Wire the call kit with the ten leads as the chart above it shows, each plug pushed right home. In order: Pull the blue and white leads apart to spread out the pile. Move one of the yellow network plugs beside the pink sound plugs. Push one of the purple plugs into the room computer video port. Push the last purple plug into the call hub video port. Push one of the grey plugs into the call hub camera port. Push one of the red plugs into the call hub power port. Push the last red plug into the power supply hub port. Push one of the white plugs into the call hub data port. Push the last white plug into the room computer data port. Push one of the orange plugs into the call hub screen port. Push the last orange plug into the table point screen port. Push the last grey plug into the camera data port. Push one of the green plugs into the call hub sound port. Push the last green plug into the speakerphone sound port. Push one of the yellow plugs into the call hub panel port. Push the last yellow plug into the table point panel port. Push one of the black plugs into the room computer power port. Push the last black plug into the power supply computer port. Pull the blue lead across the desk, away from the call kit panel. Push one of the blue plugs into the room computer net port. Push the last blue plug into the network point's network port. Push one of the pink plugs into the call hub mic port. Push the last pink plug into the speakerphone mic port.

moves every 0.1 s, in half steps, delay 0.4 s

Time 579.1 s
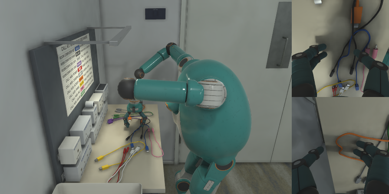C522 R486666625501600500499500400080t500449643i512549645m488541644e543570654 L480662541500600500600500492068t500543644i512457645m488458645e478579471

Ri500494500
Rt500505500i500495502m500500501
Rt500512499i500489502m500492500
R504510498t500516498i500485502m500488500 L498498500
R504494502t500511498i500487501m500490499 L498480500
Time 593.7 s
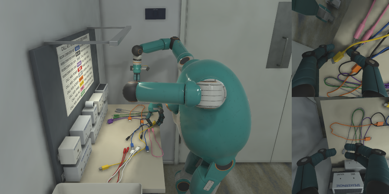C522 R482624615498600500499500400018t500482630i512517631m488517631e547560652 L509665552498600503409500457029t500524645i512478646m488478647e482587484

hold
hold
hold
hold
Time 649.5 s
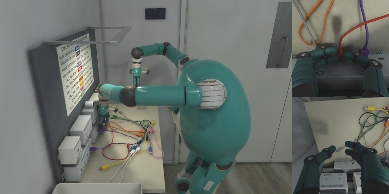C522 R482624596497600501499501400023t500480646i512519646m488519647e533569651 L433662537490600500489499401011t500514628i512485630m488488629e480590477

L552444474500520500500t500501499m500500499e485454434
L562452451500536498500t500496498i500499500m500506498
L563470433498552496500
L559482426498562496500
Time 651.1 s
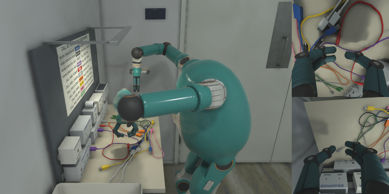C522 R482624596497600501499501400023t500480646i512519646m488519647e533569651 L471657498499600505403500476019t500518629i512483631m488483631e484580424

hold
L504504496500502484500
L510506492498502470500
L512508490498502464500
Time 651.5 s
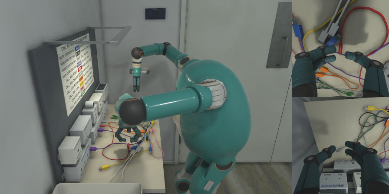C522 R482624596497600501499501400023t500480646i512519646m488519647e533569651 L473660495500600505401500488019t500518629i512483631m488483631e486581421

L512508490500502462500
L512512492500502462500
L510514492500504466500
L508526494500502478500
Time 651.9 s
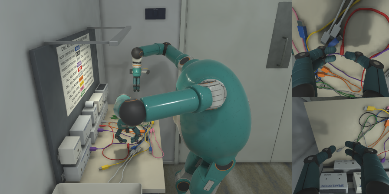C522 R482624596497600501499501400023t500480646i512519646m488519647e533569651 L474660494511599504401511489019t500518629i512483631m488483631e485582422

L504532496500500490500
L494524496
L482510498
L476506498t500503503
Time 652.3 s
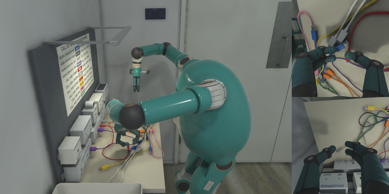C522 R482624596497600501499501400023t500480646i512519646m488519647e533569651 L478662492537593504408537491019t500518629i512483631m488483631e484588424

L476504498
L474502498
L476500498e494494512
L484490498500500510500t500502501
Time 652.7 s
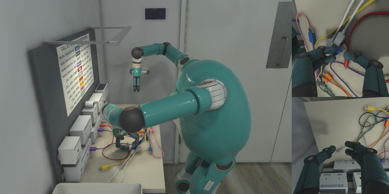C522 R482624595497600501499501400023t500480646i512519646m488519647e533569651 L476666491541591504409541491016t500516627i512483631m488483631e484591426

L494480500500500522500t500502501
L500472502500500528500
L498474504500500530500t500500499
L490482510502500530500t500499499
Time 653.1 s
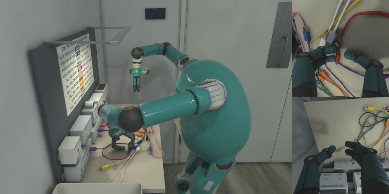C522 R482624596497600501499501400023t500480646i512519646m488519647e533569651 L471667491541591504409541491017t500517629i512483631m488483631e483591428

L486492516502500528500
L484496516502498528500
L486496516500498526500
L490498510500500516500
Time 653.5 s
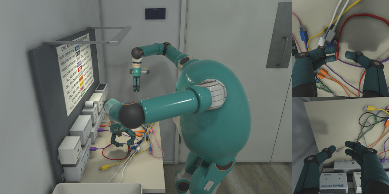C522 R482624595497600501499501400023t500480646i512519646m488519647e533569651 L470662491523597504403524491019t500519630i512483631m488483631e485585423

hold
hold
hold
hold
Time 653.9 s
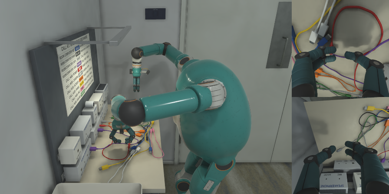C522 R482624596497600501499501400023t500480646i512519646m488519647e533569651 L466661494503600504401503490018t500518629i512483631m488483631e485582423

L512502496498504488500
L522504492498508476500
L526504490496510470500e496504508
L526504490496512470500e496504512
L526502490498512470500
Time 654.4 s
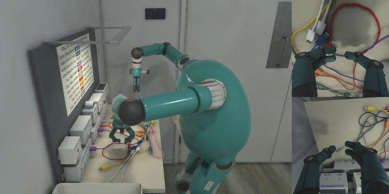C522 R482624596497600501499501400023t500480646i512519646m488519647e533569651 L466661495500600505400501490018t500518629i512483631m488483631e485582423

L526504490498510470500
L530512490496508476500
L530516490498506484500
L522526492
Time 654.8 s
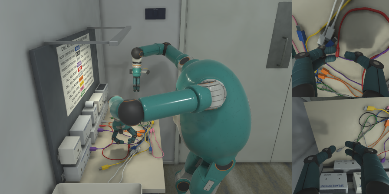C522 R482624596497600501499501400023t500480646i512519646m488519647e533569651 L471661493520598502402520497018t500518629i512483631m488483631e484583425

L508532496
L494522500
L486512500
L480508500t500504504
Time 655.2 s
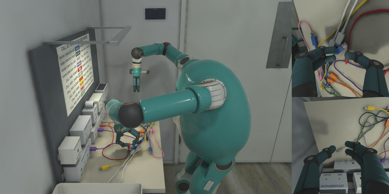C522 R482624596497600501499501400023t500480646i512519646m488519647e533569651 L478663491537593499407537503018t500518629i512483631m488483631e484587426

L476504502t500505504
L476504502t500506504
L474504500t500506504
L474504500t500507504
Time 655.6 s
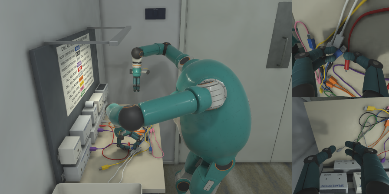C522 R482624596497600501499501400023t500480646i512519646m488519647e533569651 L478667490538592499408538503015t500515627i512483631m488483631e484590427

L476502500498500502500
L484488500500500512500t500507504e500480492
L494474500504500524500e506464474
L494468506506498532500e510462470
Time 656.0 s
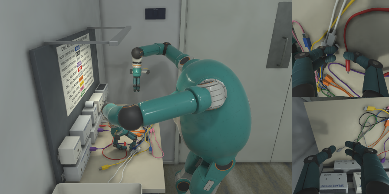C522 R482624596497600501499501400023t500480646i512519646m488519647e533569651 L473667491538593499407538503016t500516628i512483631m488483631e483590429

L490472516506498534500t500498498e508468480
L484482524506500534500t500496497
L480492526506500532500
L486496518504500520500
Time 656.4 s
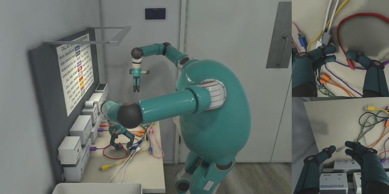C522 R481625596497600501499501400023t500480646i512519646m488519647e533569651 L470665491529596500404529504022t500522632i512483631m488483631e483587427

L496498506502500508500
hold
hold
hold
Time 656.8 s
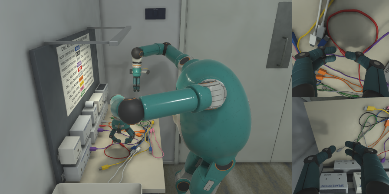C522 R482624596497600501499501400023t500480646i512519646m488519647e533569651 L466661495504600504400504504019t500519630i512483631m488483631e484582425

L498488500500486500500
L500478500500472500500
L500478502500458500500
L500486502500448498500
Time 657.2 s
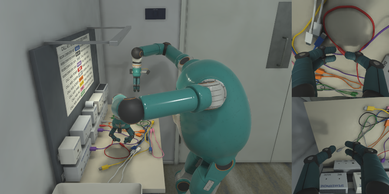C522 R482624596497600501499501400023t500480646i512519646m488519647e533569651 L465661496501600505400500504019t500519630i512483631m488483631e484582425

L500488506502444500500e498490504
L500492508500444500500e498490506
L500496508500444500500e496496510
L500500510500448500500
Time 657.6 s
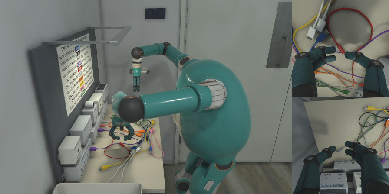C522 R482624596497600501499501400023t500480646i512519646m488519647e533569651 L465657496500600504401500485019t500519630i512483631m488483631e484580424

L500504506500468500500
hold
hold
hold
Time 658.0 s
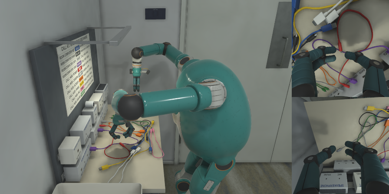C522 R482624596497600501499501400023t500480646i512519646m488519647e533569651 L465655497498600504416500446019t500519630i512483631m488483631e484579425

hold
L498520500500498500500
L496540500500496500500
L496550498
L496546498500498500500
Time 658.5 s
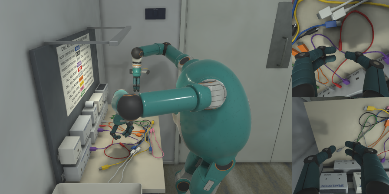C522 R482624596497600501499501400023t500480646i512519646m488519647e533569651 L465656498497600503424500435019t500519630i512483631m488483631e483579426

L498542500
L500534498
L496520496
L492508492
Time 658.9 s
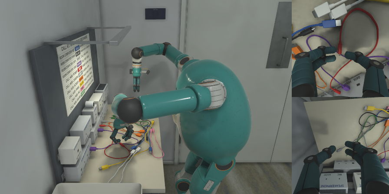C522 R482624596497600501499501400023t500480646i512519646m488519647e533569651 L464663498497600503425500433019t500519630i512483631m488483631e483583427

L490504490
L490504490m500501501
L492504492
hold
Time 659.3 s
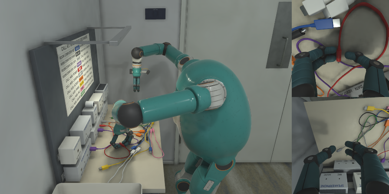C522 R482624596497600501499501400023t500480646i512519646m488519647e533569651 L464669498497600503426500433019t500519630i512483631m488483630e483587428

hold
hold
Lm500502502
hold
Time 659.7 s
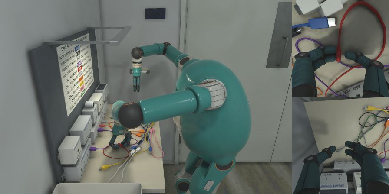C522 R482624596497600501499501400023t500480646i512519646m488519647e533569651 L462670497497600504426501433019t500518629i512483631m488482630e483587427

hold
L498506496t500495500i500505500m500500501
Lm500499500
Li500505500
Lt500497500i500505500
Lt500497500i500501500
Lt500498498i500503498m500503500
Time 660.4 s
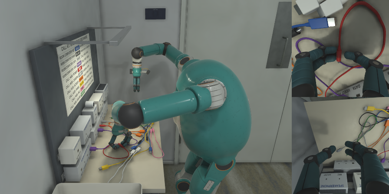C522 R482624596497600501499501400023t500480646i512519646m488519647e533569651 L462669497497600504426501433015t500516629i512485631m488482630e483587427

Lt500490492i500510494m500510496
Lt500483487i500516490m500516492
Lt500483487i500517490m500516492
Lt500483488
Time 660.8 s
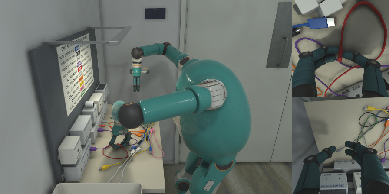C522 R482624596497600501499501400023t500480646i512519646m488519647e533569651 L462670496497600504426500433011t500513630i512488631m488482630e483588427

Lt500483488m500513494
Li500517491m500513494
Lt500482487m500514493
L496488498500492500500
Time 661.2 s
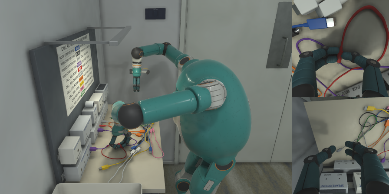C522 R482624596497600501499501400023t500480646i512519646m488519647e533569651 L462670496497600504426500433005t500510628i512490629m488487628e483588427

L492464496500480500500
L484444496500466500500i500518489e500464496
L474442496500450500500e498462500
L466446494500438500500e498470502
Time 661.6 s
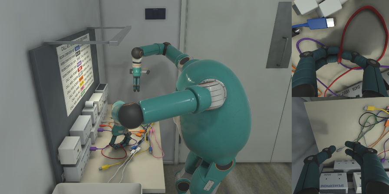C522 R482624596497600501499501400023t500480646i512519646m488519647e533569651 L462670496497600503426500433005t500510628i512490630m488487628e483588427

L462450492500436498500e500476504
L460450492500436498500e500474506
L460452492500436500500
L458452490500444500500
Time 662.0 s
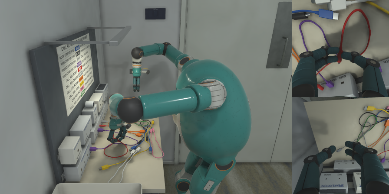C522 R482624596497600501499501400023t500480646i512519646m488519647e533569651 L458659495496600502449500414004t500510628i512490630m488488629e483582426

L452442490500460500500
L452444490498476500500
L454456492
L466472496
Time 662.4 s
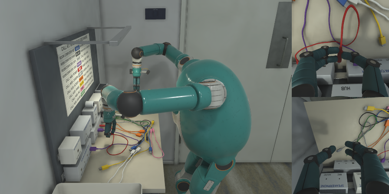C522 R482624596497600501499501400023t500480646i512519646m488519647e533569651 L449648493496600500495500400004t500510628i512490630m488488629e483576427

L484488498
hold
hold
hold
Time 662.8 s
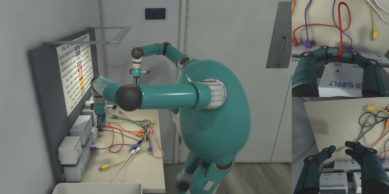C522 R482624596497600501499501400023t500480646i512519646m488519647e533569651 L439637492496600499510500400004t500510628i512490630m488488629e482572430

hold
L492502500500506516500
L486502500498510530500
L488502498498508524500
L488500500
L488500500
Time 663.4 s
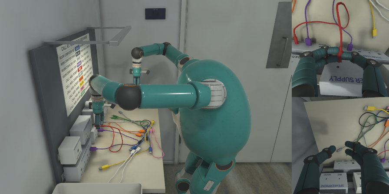C522 R482624596497600501499501400023t500480646i512519646m488519647e533569651 L438637491496600499509500400004t500510628i512490630m488488629e482571431

L490500500
hold
L496500500
hold
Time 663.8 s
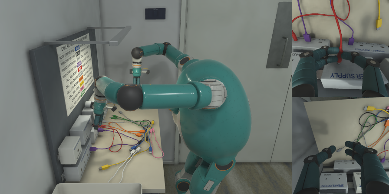C522 R482624595497600501499501400023t500480646i512519646m488519647e533569651 L435637491481598499504500400004t500510628i512490630m488488629e483571428

hold
L490498500e500494504
L484498500e498494506
L478498500
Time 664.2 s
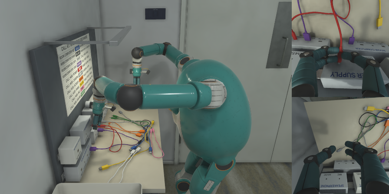C522 R482624596497600501499501400023t500480646i512519646m488519647e533569651 L434637491481598499504500400004t500510628i512490630m488488629e483571429

L474498498
L474496498
hold
hold
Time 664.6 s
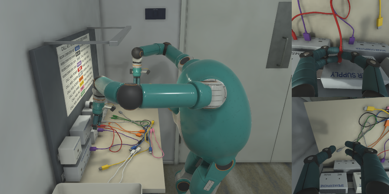C522 R482624596497600501499501400023t500480646i512519646m488519647e533569651 L434637491482598499504500400004t500510628i512489630m488488628e483570429

hold
L488498498
L500500498
L502502500
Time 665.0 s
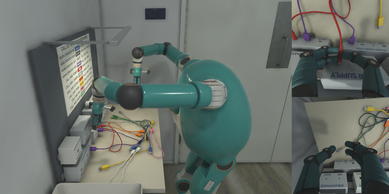C522 R482624595497600501499501400023t500480646i512519646m488519647e533569651 L434637492482598499504499400004t500510628i512489630m488488628e483571430

hold
hold
hold
hold
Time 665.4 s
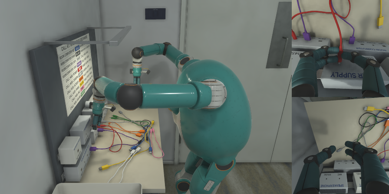C522 R482624596497600501499501400023t500480646i512519646m488519647e533569651 L434637491481598499504500400004t500510628i512489630m488488628e483571429

hold
L512500500
L522500500
L516498498
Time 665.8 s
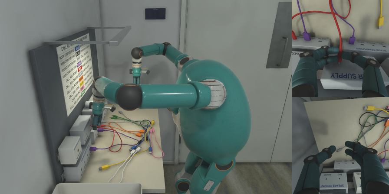C522 R482624596497600501499501400023t500480646i512519646m488519647e533569651 L434638492481598499505500400004t500510628i512489630m488488629e483571429

L506500498
L500500500
hold
hold
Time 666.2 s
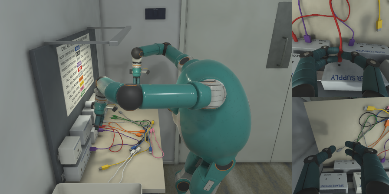C522 R482624596497600501499501400023t500480646i512519646m488519647e533569651 L437638492481598499504500400004t500510628i512489630m488488629e483570428

hold
L498498500500502512500
L496498500502506520500
L494498500502504516500
L490498500
L488500500
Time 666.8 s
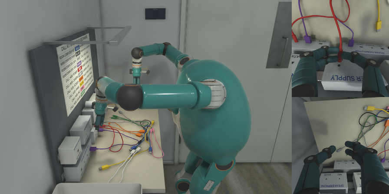C522 R482624596497600501499501400023t500480646i512519646m488519647e533569651 L437638491481598499504500400004t500510628i512489630m488488629e483570428

L490500500
L494500500
Li500519489m500514491
hold
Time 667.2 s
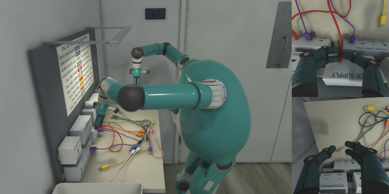C522 R482624595497600501499501400023t500480646i512519646m488519647e533569651 L435637491471596500502501400004t500510628i512489630m488488629e484570426

hold
L494500500
L488500500
L484498500
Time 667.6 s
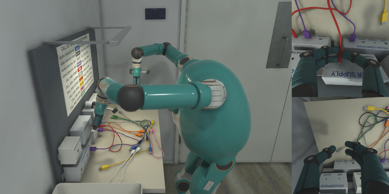C522 R482624596497600501499501400023t500480646i512519646m488519647e533569651 L434637491471596500502501400004t500510628i512489630m488488629e484570426

L480498500
L480498500
L480496498500500502500m500513493
hold
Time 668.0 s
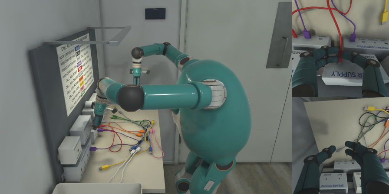C522 R482624596497600501499501400023t500480646i512519646m488519647e533569651 L434637492472596500502501400004t500510628i512489630m488488628e484571427

hold
L492498500
L500500500e502492498
L502502500
hold
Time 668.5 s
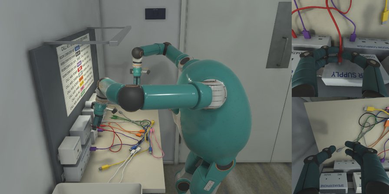C522 R482624595497600501499501400023t500480646i512519646m488519647e533569651 L433638492472596500502500400004t500510628i512489631m488488628e484571427

hold
hold
Lt500490494i500510495m500507496
Lt500501500i500501500m500501500
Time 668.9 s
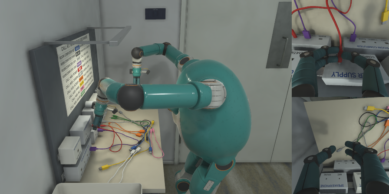C522 R482624596497600501499501400023t500480646i512519646m488519647e533569651 L434638492471596500502500400004t500510628i512489631m488488629e484570426

Lt500502500i500499500m500499500
Lt500502500i500498500m500497500
Lt500503499i500496499m500496500
Lt500505499i500495499m500495500
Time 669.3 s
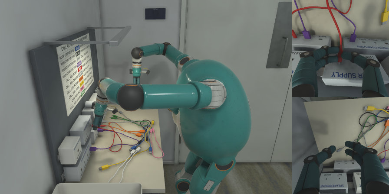C522 R482624596497600501499501400023t500480646i512519646m488519647e533569651 L434638492471596500502500400004t500510629i512489631m488488629e484570426

Lt500504500m500498501
hold
Lt500501501m500500501
hold
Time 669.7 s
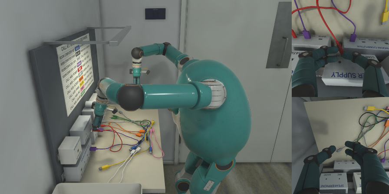C522 R482624596497600501499501400023t500480646i512519646m488519647e533569651 L434638492471596500502500400010t500513629i512487631m488486629e484570426

hold
L498500500500504492500
L496500498500506484500
L496500500500504488500
